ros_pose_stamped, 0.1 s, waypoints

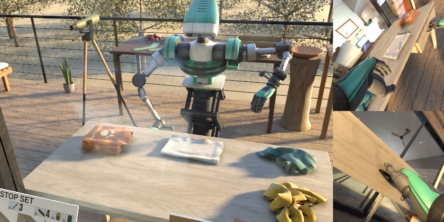R 487 -240 658, 82 -5 -56, 56 -4 83, 0, tips 65 96 80, 18 89 126, 5 85 112, -14 83 116, -25 35 89. L 452 392 955, 12 -11 -99, -78 60 -16, 35, tips 15 -22 124, 21 -72 125, 4 -72 125, -12 -72 122, -28 -74 110. Base. Camera 2069 416 1733, -85 -29 -45, -30 95 -4
right_pose: {position: {x: 0.4873, y: -0.2401, z: 0.6577}, orientation: {x: 0.646, y: 0.604, z: 0.319, w: 0.340}}
right_gripper: {position: 0.0000}
right_thumb: {thumb_x: 0.0648, thumb_y: 0.0958, thumb_z: 0.0800}
right_index: {index_x: 0.0178, index_y: 0.0889, index_z: 0.1264}
right_middle: {middle_x: 0.0045, middle_y: 0.0852, middle_z: 0.1120}
right_ring: {ring_x: -0.0135, ring_y: 0.0830, ring_z: 0.1163}
right_little: {little_x: -0.0250, little_y: 0.0353, little_z: 0.0892}
left_pose: {position: {x: 0.4523, y: 0.3921, z: 0.9549}, orientation: {x: -0.440, y: 0.895, z: -0.075, w: 0.029}}
left_gripper: {position: 0.0346}
left_thumb: {thumb_x: 0.0150, thumb_y: -0.0220, thumb_z: 0.1243}
left_index: {index_x: 0.0210, index_y: -0.0715, index_z: 0.1253}
left_middle: {middle_x: 0.0039, middle_y: -0.0716, middle_z: 0.1249}
left_ring: {ring_x: -0.0122, ring_y: -0.0722, ring_z: 0.1217}
left_little: {little_x: -0.0277, little_y: -0.0736, little_z: 0.1097}
base: {forward: 0.0000, left: 0.0000, turn_left: 0.000}

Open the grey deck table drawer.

right_pose: {position: {x: 0.4530, y: -0.2430, z: 0.6576}, orientation: {x: 0.646, y: 0.601, z: 0.323, w: 0.343}}
right_index: {index_x: 0.0155, index_y: 0.0813, index_z: 0.1273}
right_middle: {middle_x: 0.0046, middle_y: 0.0846, middle_z: 0.1108}
right_ring: {ring_x: -0.0117, ring_y: 0.0745, ring_z: 0.1132}
right_little: {little_x: -0.0249, little_y: 0.0352, little_z: 0.0891}
left_pose: {position: {x: 0.4518, y: 0.3914, z: 0.9552}, orientation: {x: -0.442, y: 0.893, z: -0.076, w: 0.031}}
left_gripper: {position: 0.0351}
left_thumb: {thumb_x: 0.0149, thumb_y: -0.0214, thumb_z: 0.1245}
left_index: {index_x: 0.0205, index_y: -0.0721, index_z: 0.1248}
left_middle: {middle_x: 0.0038, middle_y: -0.0715, middle_z: 0.1248}
left_ring: {ring_x: -0.0121, ring_y: -0.0723, ring_z: 0.1216}
